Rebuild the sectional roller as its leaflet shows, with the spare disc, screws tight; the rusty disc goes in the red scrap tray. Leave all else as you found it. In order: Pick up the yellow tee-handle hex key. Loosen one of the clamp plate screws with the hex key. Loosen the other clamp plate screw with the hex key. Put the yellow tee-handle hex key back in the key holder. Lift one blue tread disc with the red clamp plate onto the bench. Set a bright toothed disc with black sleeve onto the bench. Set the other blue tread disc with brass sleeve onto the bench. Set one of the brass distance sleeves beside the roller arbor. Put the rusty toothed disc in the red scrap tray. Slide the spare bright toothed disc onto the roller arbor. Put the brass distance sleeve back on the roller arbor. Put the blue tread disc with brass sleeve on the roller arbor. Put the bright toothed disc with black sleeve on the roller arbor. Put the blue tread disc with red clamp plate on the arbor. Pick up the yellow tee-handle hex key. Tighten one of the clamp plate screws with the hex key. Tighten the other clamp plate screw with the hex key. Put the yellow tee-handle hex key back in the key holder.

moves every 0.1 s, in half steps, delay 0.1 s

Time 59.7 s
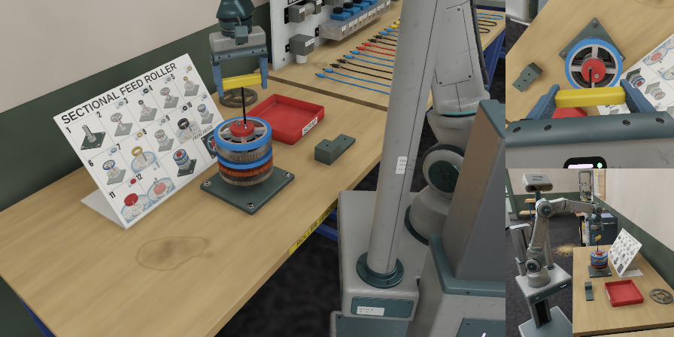C536 R491603465500600501403500476089e573534433

R500468500498508501500
R499474503500546500500
R498492504499588498500e490500492
R496502505499608498500
R497502502502610499500
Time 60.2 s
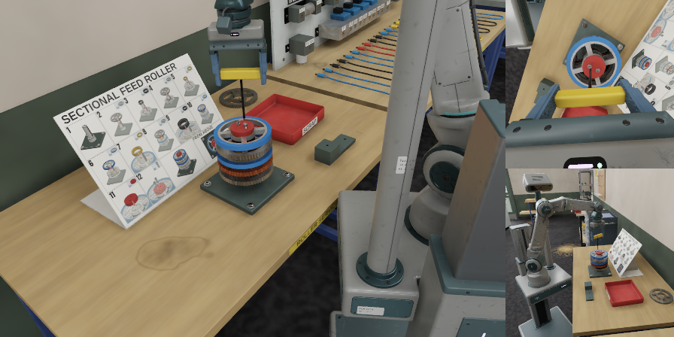C536 R491599465500600500405500530089e572534432

R498502504502610499500
R496502505500610500500
R496502505500612500500
R496502505500612500500
R497502502500610500500
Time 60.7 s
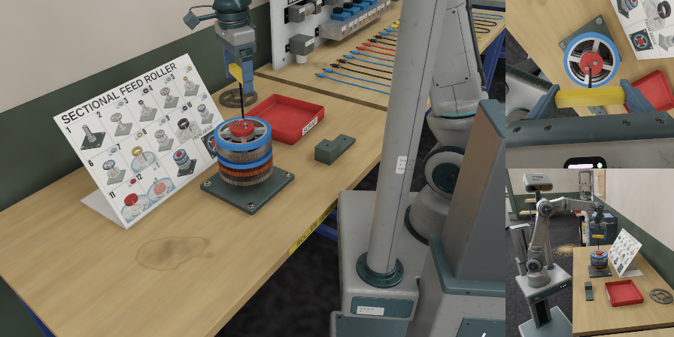C536 R490600466500600500478500598089e570535431

R497502502500610500500
R497502502502612499500
R498502504502612499500
R498502504500610500500
R496502505500610500500
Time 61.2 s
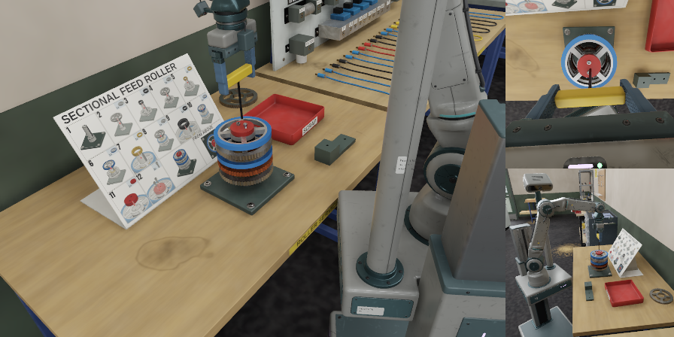C536 R489601467500600500574500568089e568535430

R496502505500612500500
R497502502500612500500
R498502504500612500500
R498502504500610500500
R496502505500610500500
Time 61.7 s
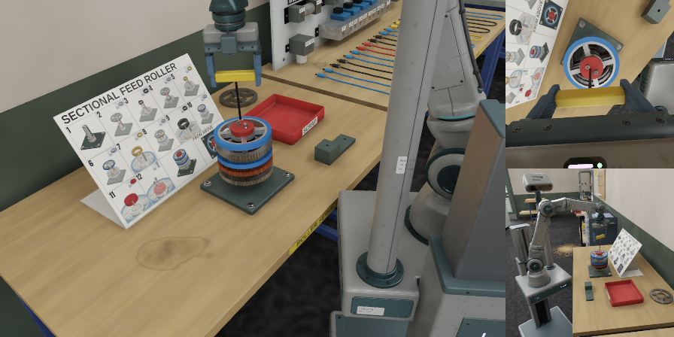C536 R488601468500600500595500470089e566535429

R497502502500612500500e488502489
R497502502500612500500
R497502502502604499500
R499500503502564499500
R499500503500522500500
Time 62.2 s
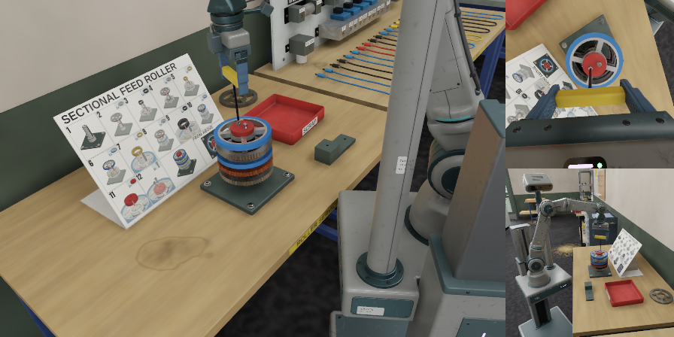C536 R487602469500600500534500406089e564536427

hold
hold
R501504497500500500500
R500510496
R500514496
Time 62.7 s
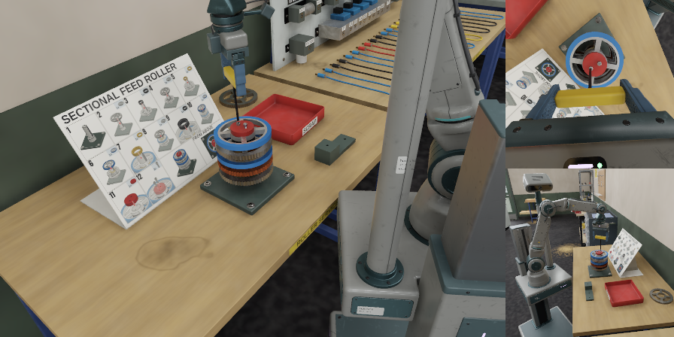C536 R487603469500600500534500406089e564536427

R500514500
R500510500
hold
hold
R500504500500460500500
R500504500498418501500
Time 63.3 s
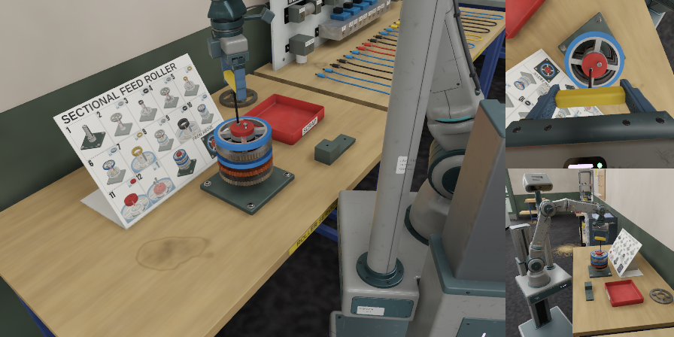C536 R487605469500600500537500407089e564536427

R499504498498398501500
R499504498500392500500
R498504497500388500500
R499504498497388499500
R499504498497388499500
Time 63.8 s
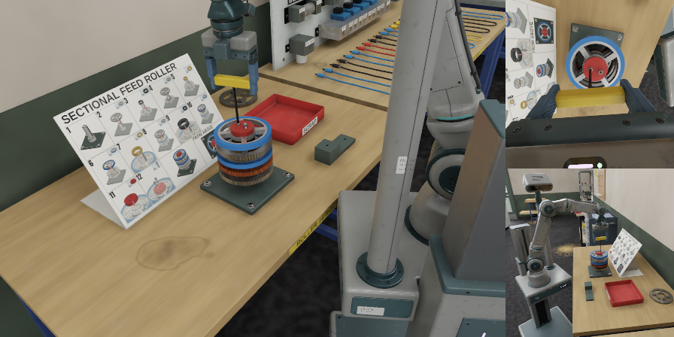C536 R486604469500600500599500488089e565536430

R501504497499388498500
R500504496500388500500
R501504497498388501500
R501504497497388499500
R501504497497388499500
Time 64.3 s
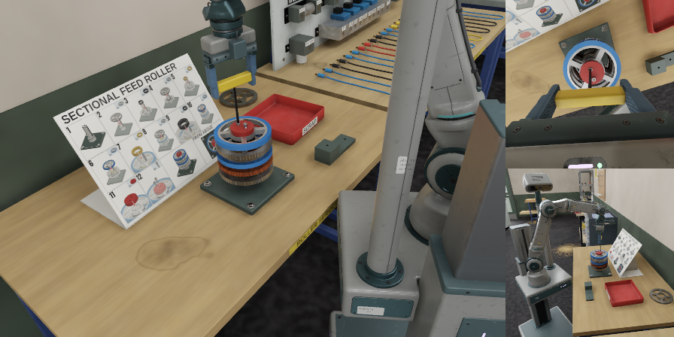C536 R486604468499600500568500573089e566536432

R502504496497388499500
R502504496498388501500e502500503
R503504498500388500500
R503504498499386498500
R502504499497388499500
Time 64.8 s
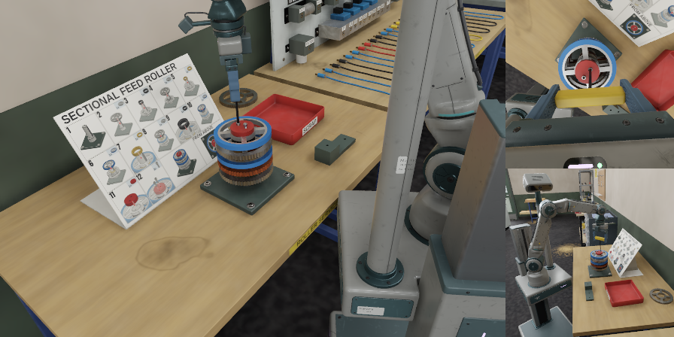C536 R486604468500600501471499596089e567536434

R504504500497388499500
R503504498499388498500
R502504499499388498500
R503504501497388499500
R503504501497388499500
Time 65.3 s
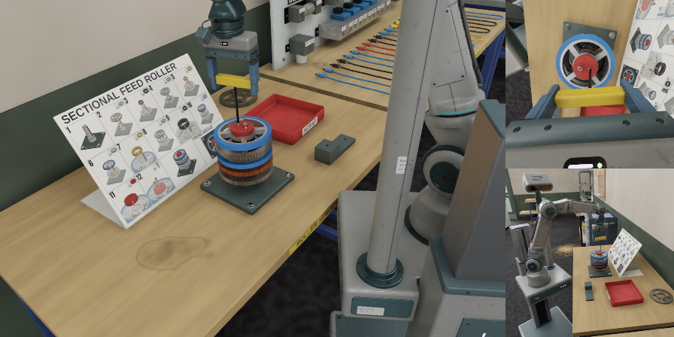C536 R487604468500600501403500523089e569536437

R503504501499388498500
R501504502499396498500
R501504502497434499500
hold
R502504499500496500500
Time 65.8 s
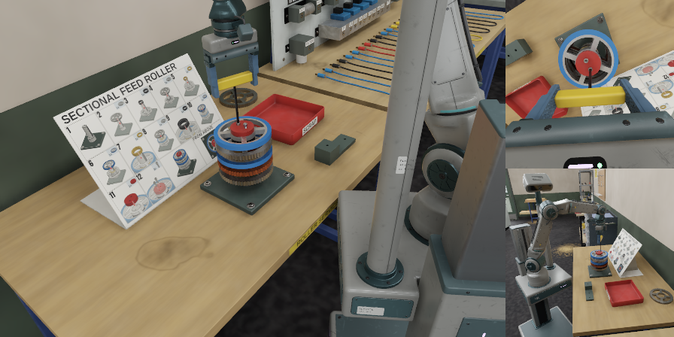C536 R487604469500600500416500446089e570537440

hold
hold
R500490500
R500480500499506498500
R502482499499546498500
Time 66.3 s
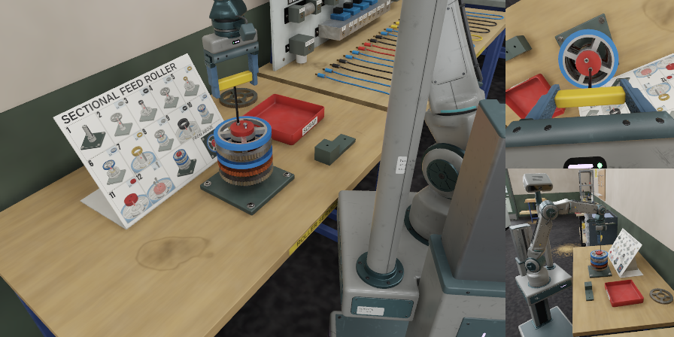C536 R487603468500600500416500446089e570537440

R502494499500588500500
R499500498500606500500
R501500497502610499500
R499500498502610499500
R499500498500610500500
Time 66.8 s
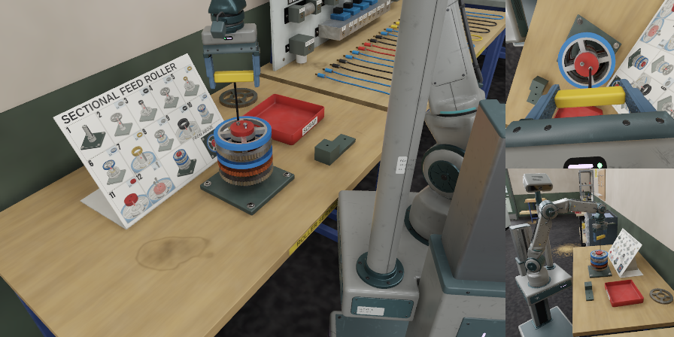C536 R487602468500600500404500528089e569536437

R500500500500610500500
R500498500499610498500e491498485
R497498499499610498500
R497500499502610499500
R498500501502610499500
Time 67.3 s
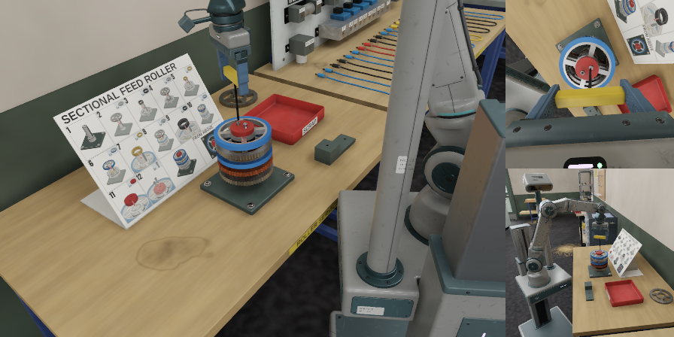C536 R486602468500600500475500597089e567536434

R500500500500610500500
R500500500500610500500
R499500503500610500500
R499498503500610500500
R498500501500612500500
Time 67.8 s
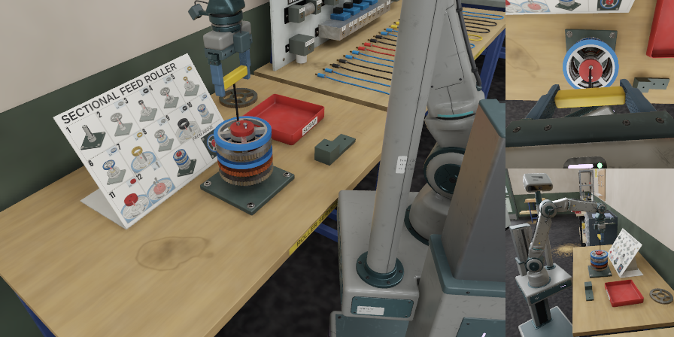C536 R486602468500600500578500563089e566536432

R500500500502612499500
R501500502502610499500
R501498502500610500500
R501498502500610500500
R503500501500610500500
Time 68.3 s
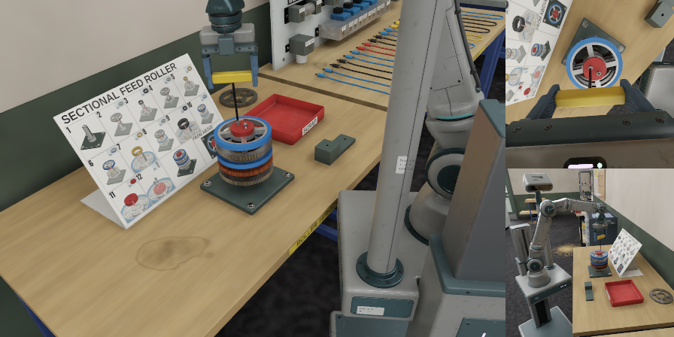C536 R486602469500600500597500474089e565536430

R503500501500610500500
R503500501500610500500
R503502501502608499500
R503504501502596499500
R502504499500576500500
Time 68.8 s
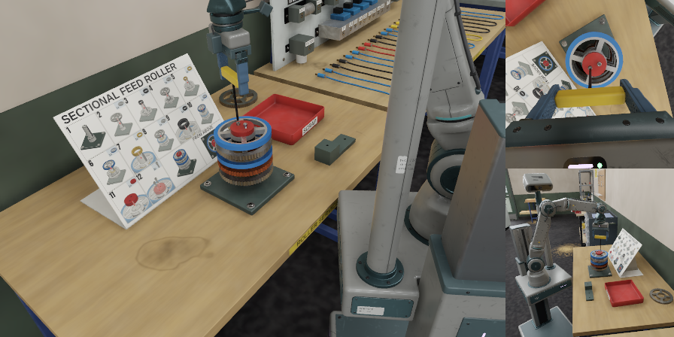C536 R487602469500600500529500404089e564536427

R500502500500542500500
R500500500500514500500
R500500500
hold
R500500500500500500500
R500508500
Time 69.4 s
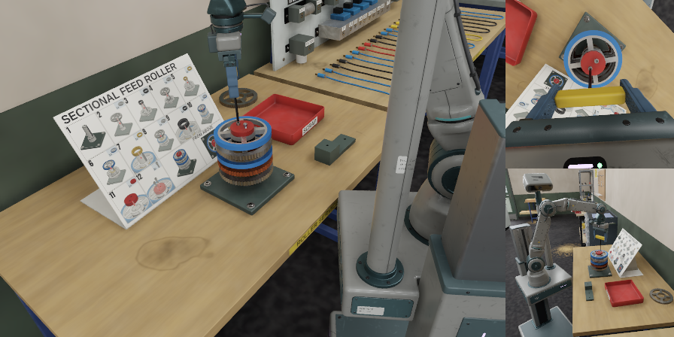C536 R487603469500600500502500400089e564536427

R500514500500496500500
R500512500500470500500
R500504500500440500500
R500502500500414500500
R500502500498396501500e499502503
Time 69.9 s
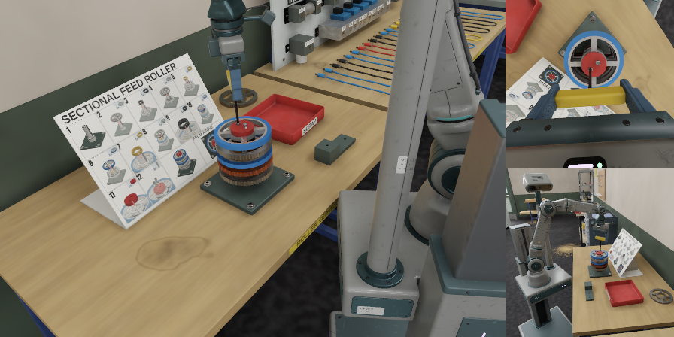C536 R487604469500600501532500405089e564536428

R500502500498390501500
R499502498500388500500
R499502498500388500500
R499502498498390501500
R499502498498390501500
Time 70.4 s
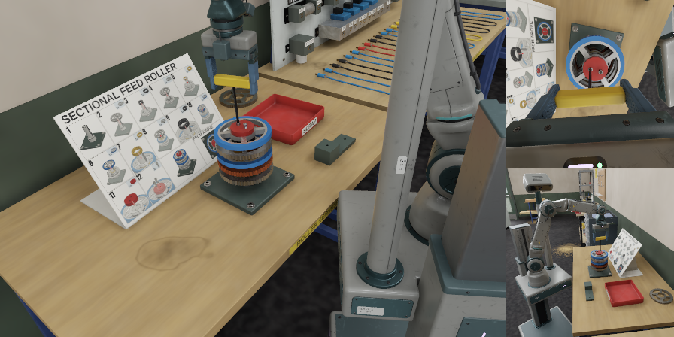C536 R486604469500600500598500479089e565536430

R499502498500390500500
R501502497500390500500
R501502497497388499500
R501502497497388499500
R501502497500390500500
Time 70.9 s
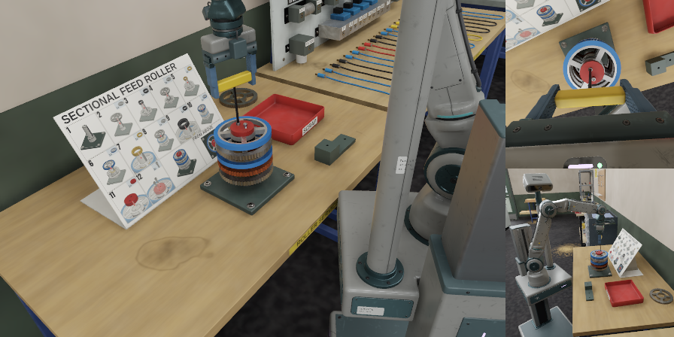C536 R486604468500600500567500574089e566536432

R502502496500390500500
R503504498498390501500
R502504499497390499500
R502504499499390498500
R502504499499388498500
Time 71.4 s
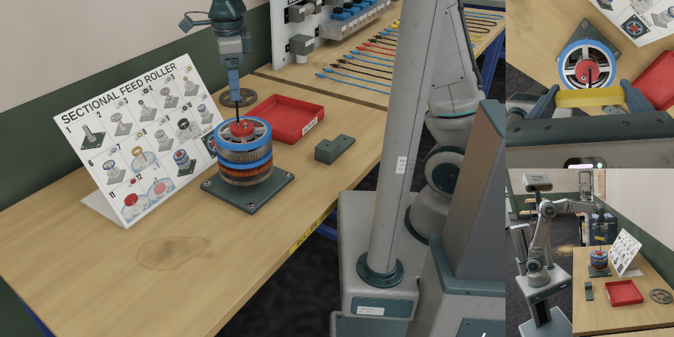C536 R486604468500600500471499596089e567536435

R504502500497388499500
R504502500497390499500e503500505
R503504501500390500500
R503504501500390500500
R503504501499390498500
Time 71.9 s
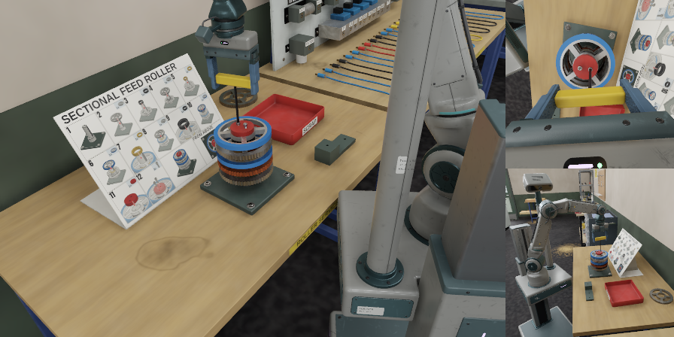C536 R487604468499600501403499522089e569536437

R501502502499390498500
R501502502499396498500
R501502502497436499500
R503502501497478499500
R502504499500496500500
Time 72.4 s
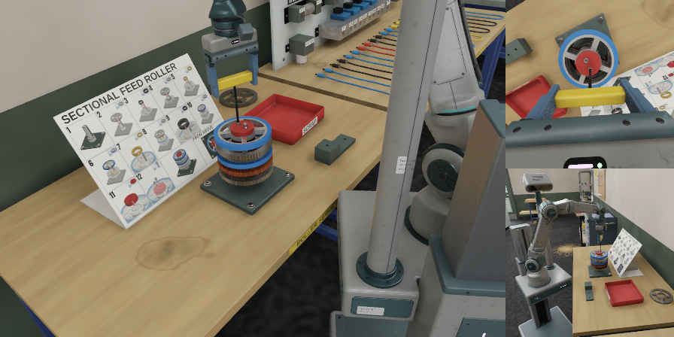C536 R487604469500600500416500445089e570537440

hold
hold
R500490500
R500480500499510498500
R502482499499548498500
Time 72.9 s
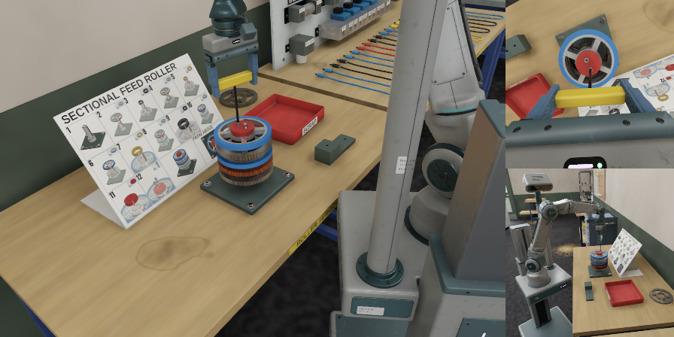C536 R487602468500600500415500447089e570537440

R502494499500588500500
R499498498502606499500
R499498498502610499500
R499500498500610500500
R499500498500610500500
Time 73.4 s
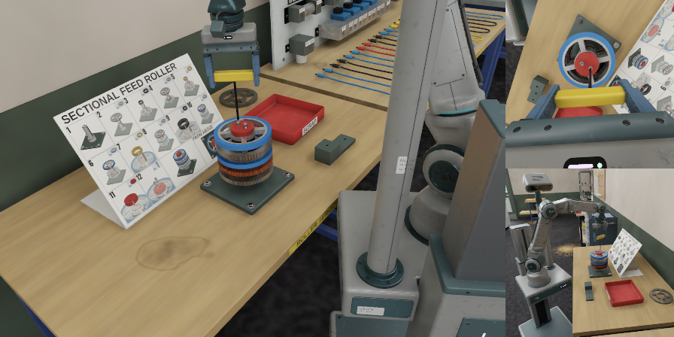C536 R487601468500600500404500527089e569536437

R500500500500610500500
R499500498500610500500
R499500498500610500500
R498500501499612498500
R498498501499612498500
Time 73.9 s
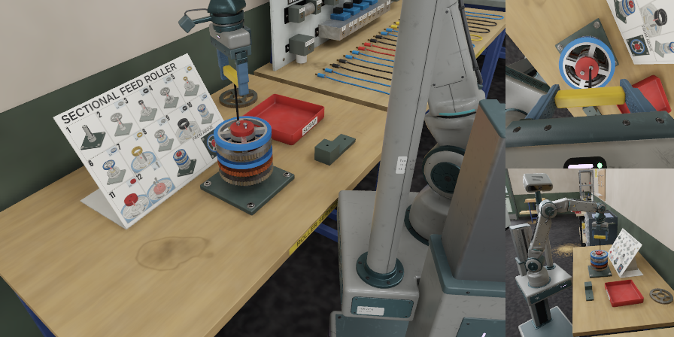C536 R486602468500600500485500599089e567536434

R498500501502610499500
R500500500502610499500
R498500501500610500500
R499498503500610500500
R501500502500610500500
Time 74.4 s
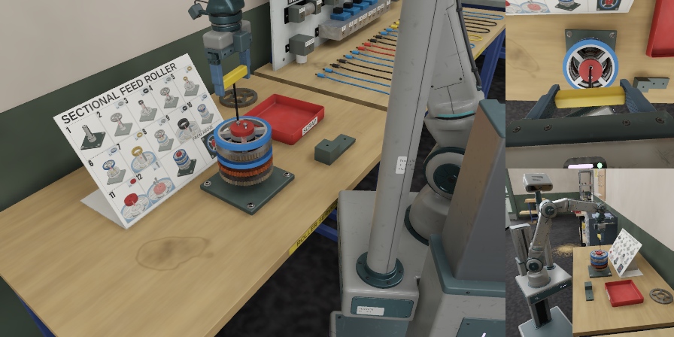C536 R486601468500600500571500570089e566536432

R501500502500610500500
R501500502500610500500e493500485
R501498502500610500500
R500498500502610499500
R501500502502612499500
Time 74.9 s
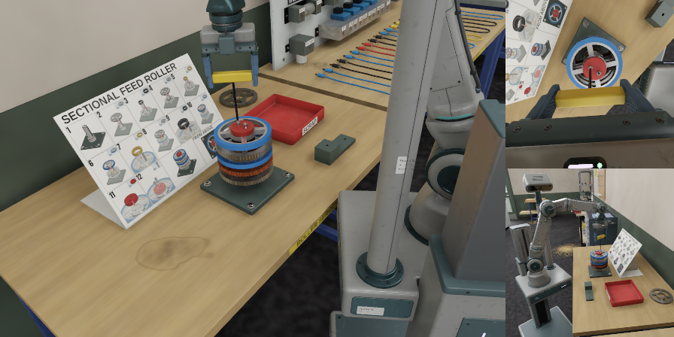C536 R486601469500600500597500475089e565536429

R501500502500612500500
R503500501500610500500
R503502501500608500500
R503504501500594500500
R502504499500574500500
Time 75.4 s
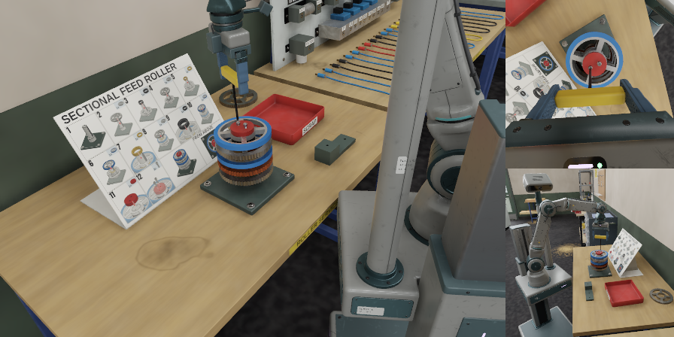C536 R486602469500600500528500404089e564536427

R502502499500544500500
hold
hold
hold
R501508502
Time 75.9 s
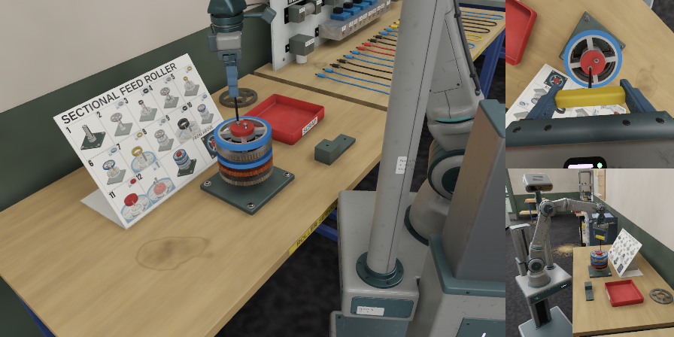C536 R487602469500600500502500400089e564536427

R501516502500496500500
R500512500500472500500
R500504500500440500500
R500504500500414500500
R498504501500398500500
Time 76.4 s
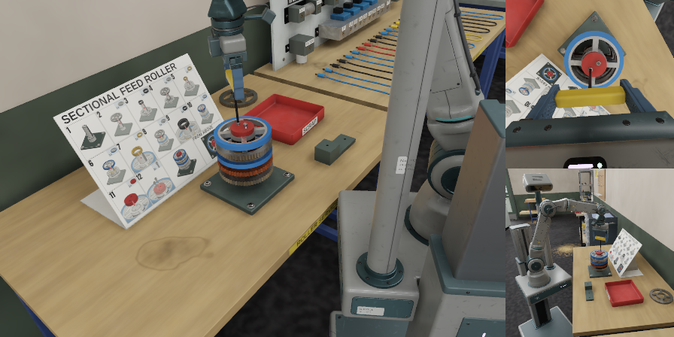C536 R487604469500600500541500409089e564536428

R497504499500390500500
R497504499500388500500
R499504498500390500500
R499504498500390500500
R499504498498388501500
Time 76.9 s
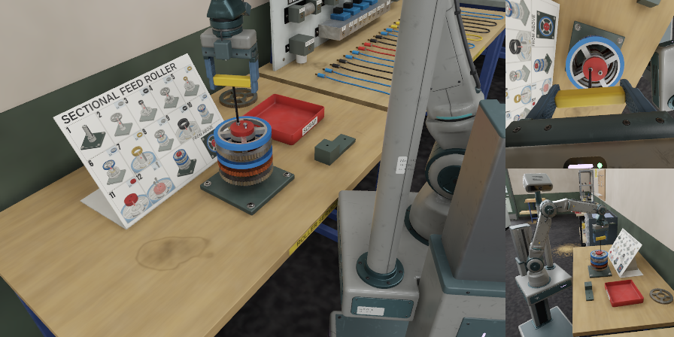C536 R486604469500600501599500488089e565536431

R499504498498388501500
R501504497500390500500
R501504497500390500500e501500502
R501504497499388498500
R501504497499388498500
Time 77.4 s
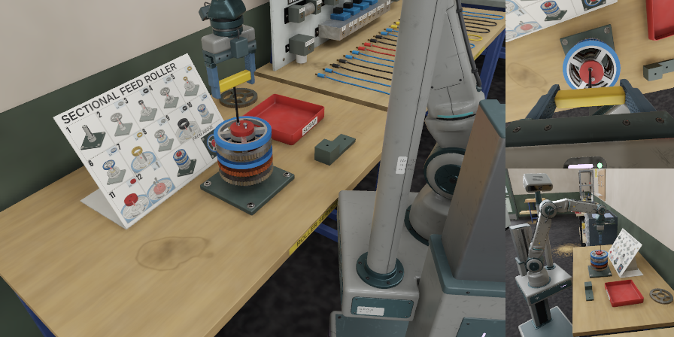C536 R486604468500600501560500580089e566536432

R502504499497388499500
R503504498498388501500
R503504498500390500500
R503504498500390500500
R503504501499388498500
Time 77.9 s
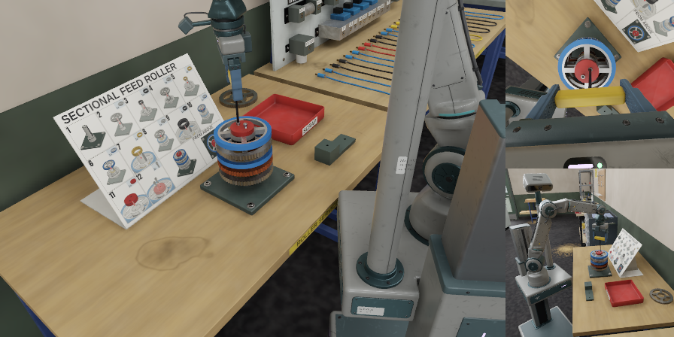C536 R487604468499600501462499592089e568536435

R503504501499388498500
R503504501499388498500
R503504501499390498500
R503504501499390498500
R503504501500388500500
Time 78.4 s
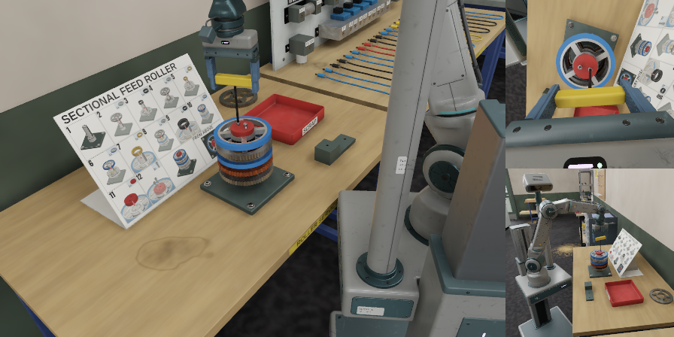C536 R487604468500600500401500513089e569537438

R504504502500388500500
R501504502499396498500e501502509
R501504502499436498500
R501504502499478498500
hold
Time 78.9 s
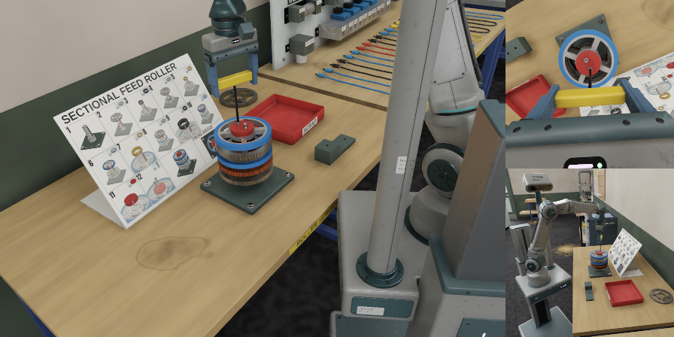C536 R487604468500600500416500446089e570537440

hold
R502492499
R502480499500508500500
R502482499500546500500
R502492499502588499500
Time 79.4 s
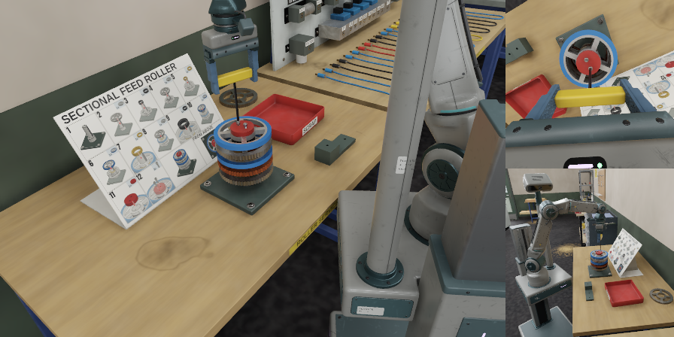C536 R487601468500600500409500458089e570537439

R499498498501606497500
R499500498500610500500
R499502498500610500500
R501500497500610500500
R499498498500610500500
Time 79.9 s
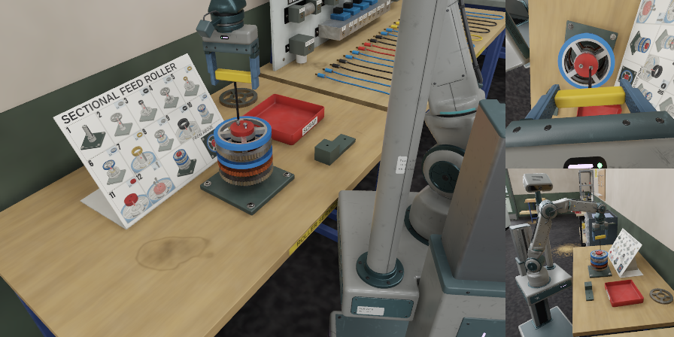C536 R487601468500600500417500556089e569536436

R497498499500610500500
R498500501501610497500
R498500501501610497500
R498500501500610500500
R500500500500610500500
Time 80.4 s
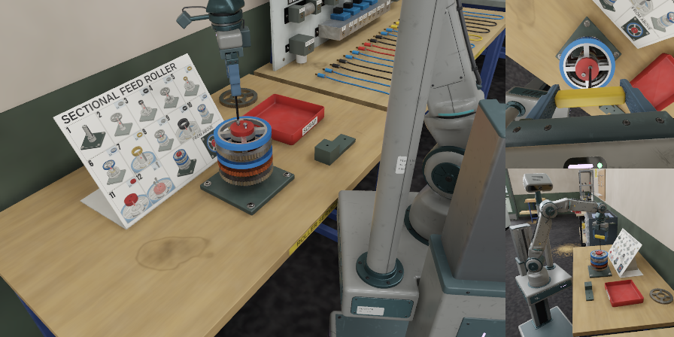C536 R486601468500600500506500600089e567536434

R500500500500610500500
R498500501500610500500
R500498500500610500500
R501498502502612499500
R499500503502612499500
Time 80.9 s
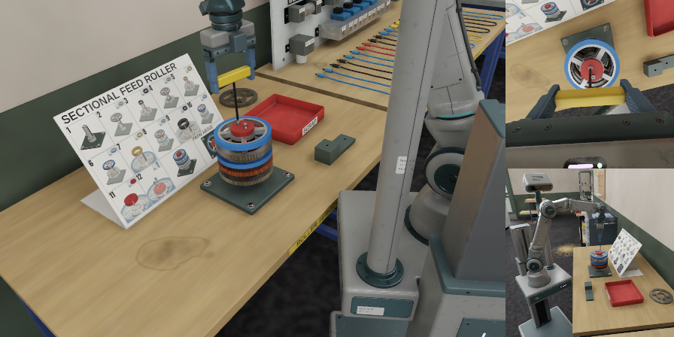C536 R486601468500600500589500545089e566536432

R499500503500610500500
R501500502500610500500
R503498501500610500500
R503500501500610500500
R501500502500610500500
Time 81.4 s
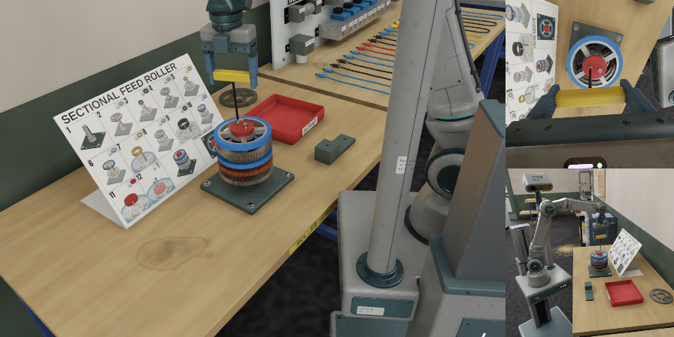C536 R486601469500600500584500445089e565536430

R501500502502610499500
R503502501502608499500e493500485
R502504499500596500500
R502504499500576500500
R503502501500544500500
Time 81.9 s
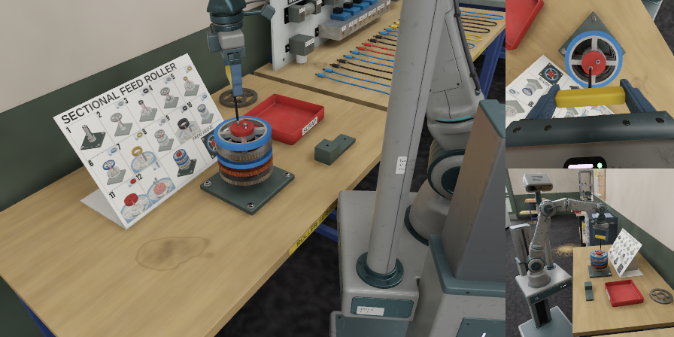C536 R487602469500600500508500400089e564536427

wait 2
R500500500
hold
R500502500
R500504500
R500510500
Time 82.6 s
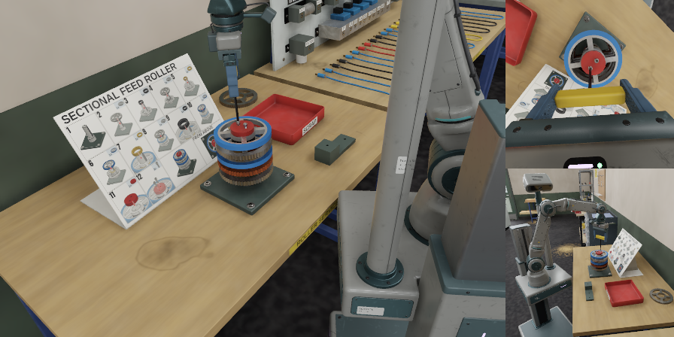C536 R487603469500600500501500400089e564536427

R500512500500496500500
R500508500500470500500
R500504500500440500500
R498504501500414500500
R497504499500396500500
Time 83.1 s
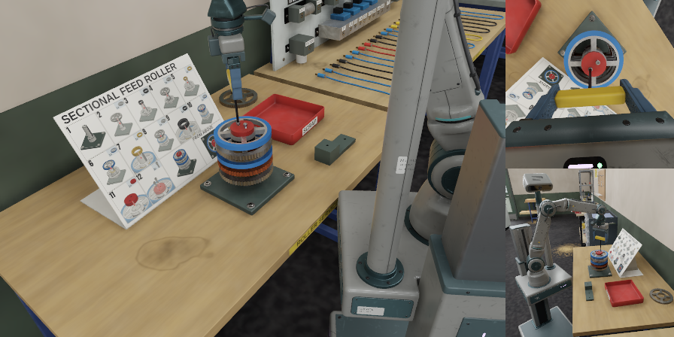C536 R487604469500600500531500405089e564536428

R497504499500390500500
R497504499498388501500
R499504498498388501500
R499504498498388501500
R499504498500388500500
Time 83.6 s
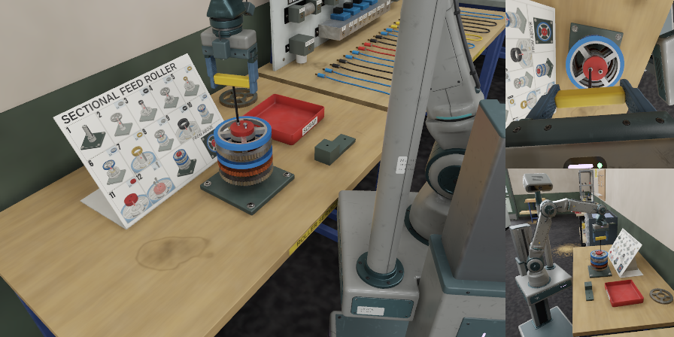C536 R486604469500600500597500478089e565536431

R499504498500388500500
R499504498498388501500
R501504497498388501500
R501504497498388501500
R501504497500388500500
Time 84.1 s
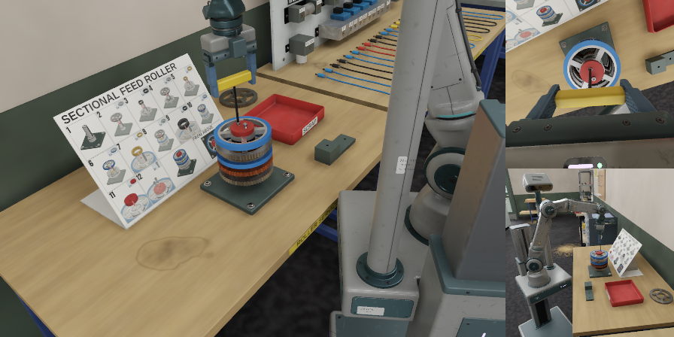C536 R486604468500600500569500573089e566536433

R501504497500388500500e500500504
R501504497500388500500
R502504499498388501500
R502504499497388499500
R502504499499388498500
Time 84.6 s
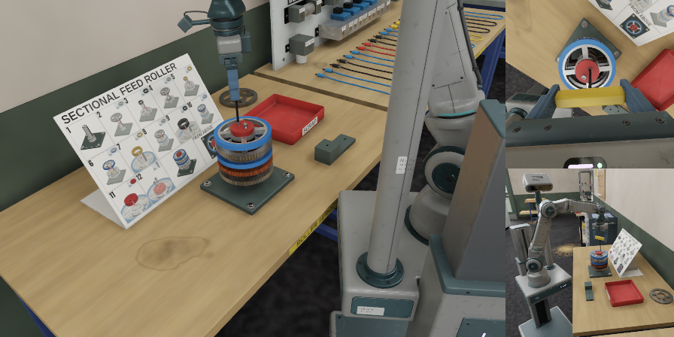C536 R486604468500600500472500596089e568536435

R503504498500388500500
R503504501498388501500
R503504501497388499500
R503504501499386498500
R503504501500386500500
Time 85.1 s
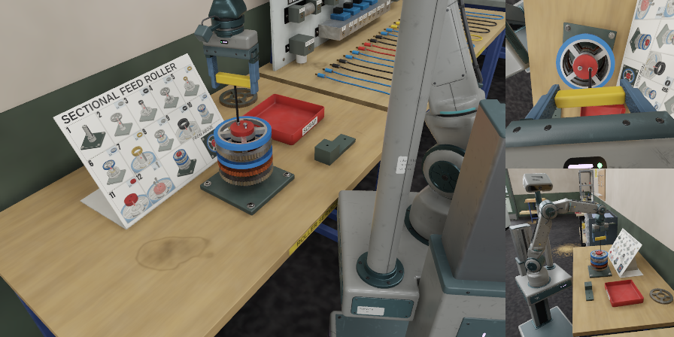C536 R487604468500600500403500524089e569537438

R503504501500388500500
R501504502499396498500e501502509
R501504502499434498500
hold
hold
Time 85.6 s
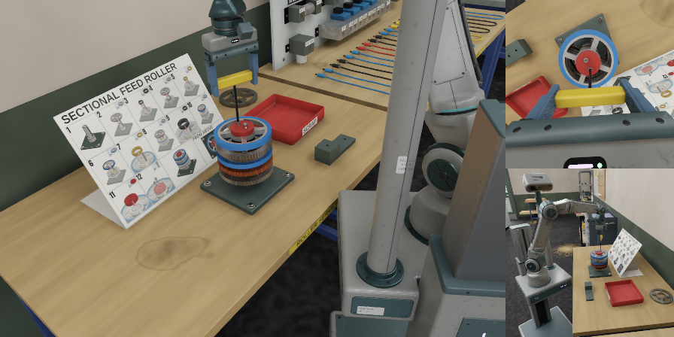C536 R487604468500600500416500446089e570537440

hold
R500492500
R502480499500506500500
R502482499500544500500
R501492497500588500500
